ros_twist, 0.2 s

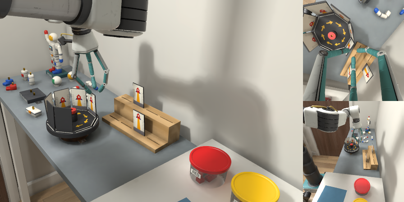R 579 134 153, 17 0 -99, 98 -8 17, 26, tips 0 -20 200, 17 9 199, -16 9 200. Base. Camera 28 -644 583, 65 61 -45, 69 -72 4

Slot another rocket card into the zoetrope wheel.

twist: {linear: {x: 0.206, y: -0.143, z: 0.058}, angular: {x: 0.12, y: -0.38, z: 0.12}}
gripper: {position: 0.026}
thumb: {thumb_x: 0.000, thumb_y: 0.006, thumb_z: 0.001}
index: {index_x: 0.000, index_y: 0.000, index_z: 0.000}
middle: {middle_x: 0.000, middle_y: 0.000, middle_z: 0.000}
cmd_vel: {linear: {x: 0.000, y: 0.000}, angular: {z: 0.00}}
